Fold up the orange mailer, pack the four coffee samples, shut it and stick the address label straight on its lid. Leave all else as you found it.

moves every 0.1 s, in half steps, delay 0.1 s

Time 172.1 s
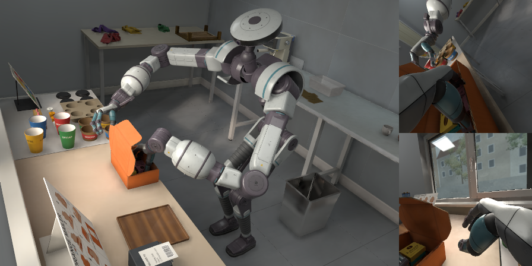C529 R404726643516566426427457446034t521531653i530585655m506586655e457671797 L455753610478597489552502415107t520506654i528377655m506380655e581728562

R477514478509502477500
R476510472511504475500
R478508468512504473500
R479508463512504471500e464420419
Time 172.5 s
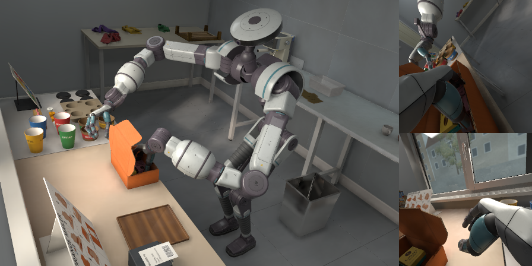C529 R400728638527566430419476446034t521531653i530585655m506586655e450657786 L455753610478597489552502415107t520506654i528377655m506380655e581728562

R478508458510504467500e467422409
R487510457503504469500e475450421
R497506458495504472500e484488447
R510512464485502477500e493536478
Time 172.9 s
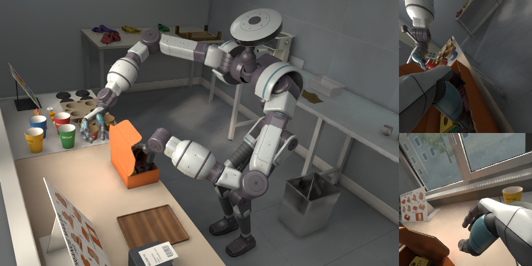C529 R397728630540561431415497448034t521531653i530585655m506586655e443643769 L455753610478597489552502415107t520505654i529377655m506380655e581728562

R517512465477500481500e498572499
R515508473476500485500e502574507
R511508483482500490500
R503502490491502495500
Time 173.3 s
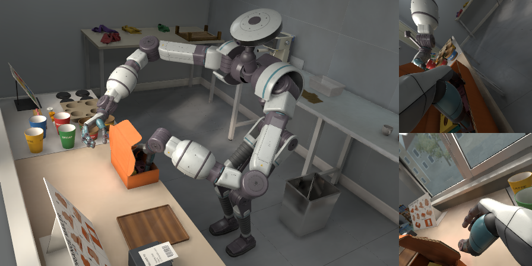C529 R401729623547545424415500448034t521531653i530585655m506586655e442653767 L455753610478597489552502415107t520506654i528377655m506380655e581728562

hold
R498504499498500499500
hold
hold
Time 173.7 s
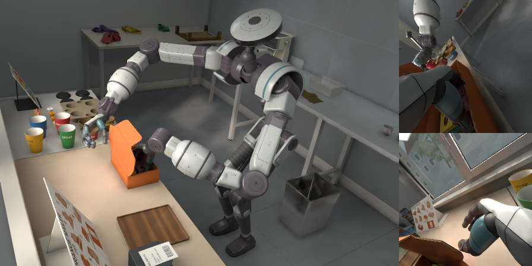C529 R402729622547542423415500448034t521531653i530585655m506586655e443656767 L455753610478597489552502415107t520506654i528377655m506380655e581728562

R505504504
R515506510
R528510519
R539514522
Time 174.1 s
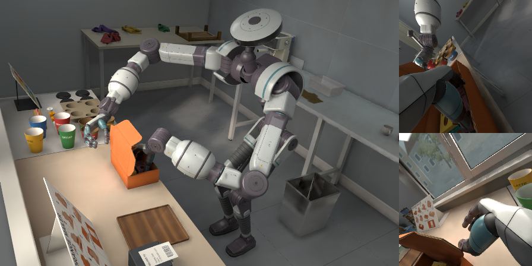C529 R404729624547542423415500448034t521532653i530585655m506586655e443657769 L455753610478597489552502415107t520506654i528377655m506380655e581728562

R545514518t500499500
R550510509t500498500
R552502494t500496500
R551496480t501492501
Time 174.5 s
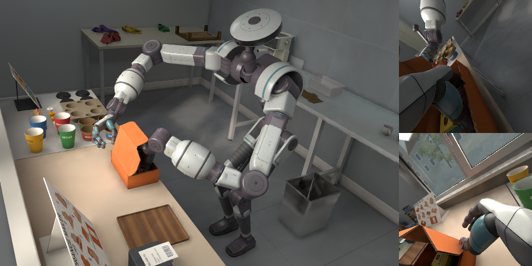C529 R413731627547543423414500448027t520538652i530585655m506586655e446661777 L455753610478597489552502415107t520506654i529377655m506380655e581728562

R546490468t502488502
R535486462t503489502
R521486463t502493502
R511490472t502496501
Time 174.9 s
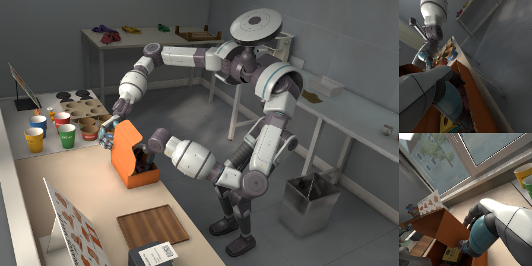C529 R422728621547543423415500448037t520528653i530585655m506586655e447665779 L455753610478597489552502415107t519506654i528377655m506380655e581728562

Rt503498501
R501500493t503500500
Rt503501500
Rt503502500
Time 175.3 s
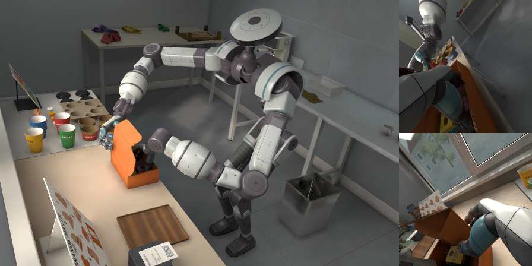C529 R423727619547542423415500448038t521527654i530585655m506586655e447666777 L455753610478597489552502415107t520506654i528377655m506380655e581728562

Rt503502500
Rt501501500i500498500m500496500
R497500495i500495500m500494500
R498500493m500494500
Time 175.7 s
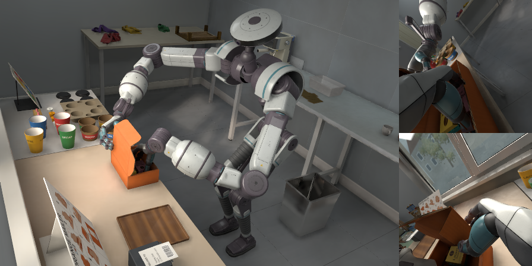C529 R423727619547542423415500448036t521528654i530585655m506585655e447666777 L455753610478597489552502415107t520506654i528377655m506380655e581728562

R499498489i500495500m500500499
R500498487i500495500
R500496484i500495500
R499498486t502505499i500498499m500499500
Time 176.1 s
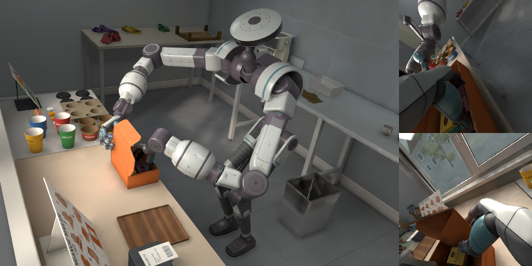C529 R423726617547542423415500448032t520528653i530578655m506583654e447666776 L455753610478597489552502415107t520506654i528377655m506380655e581728562

R499496486t502508499i500498499m500498500
R499498489t502508499m500497500
R498498493i500498499
R498500496t502505499i500496499m500498499
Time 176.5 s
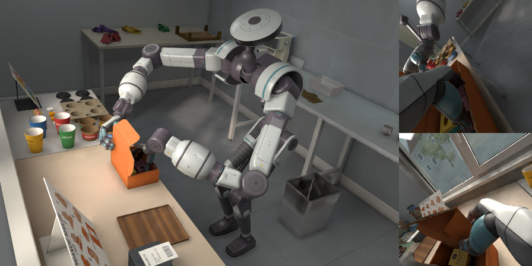C529 R424726615547542423415500448025t520533653i530577654m506581654e446666774 L455753610478597489552502415107t520506654i528377655m506380655e581728562

Rt502505499i500495499m500498499
Rt502506499i500495499m500498499
Rt502507499i500495499m500498500
R497502497t502508499i500494499m500498500
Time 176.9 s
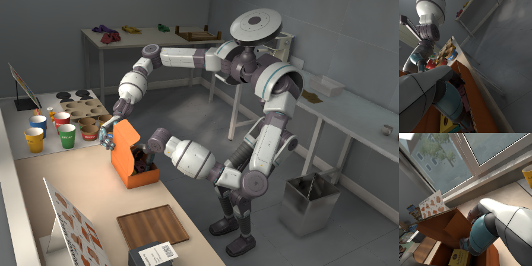C529 R424725615547542423415500448021t520535652i530575654m506578653e446666774 L455753610478597489552502415107t520506654i528377655m506380655e581728562

Rt502508498i500494499m500497500
Rt502509498i500493498m500497500
Rt502509498i500493498m500497500
Rt501509498i500493498m500497499
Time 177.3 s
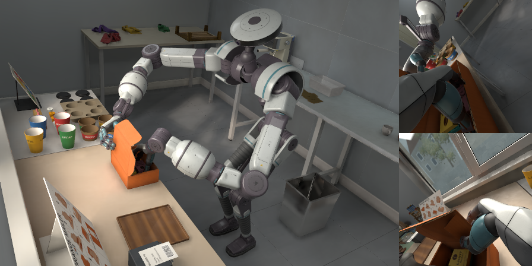C529 R424725615547542423415500448013t521540652i530571653m506575653e446666774 L455753610478597489552502415107t520506654i528377655m506380655e581728562

Rt501509498i500492498m500497499
Rt501509498i500492498m500497500
Rt501510497i500492497m500496499
Rt500505499i500496499m500499500
R499500502t500499500i500501500m500501500
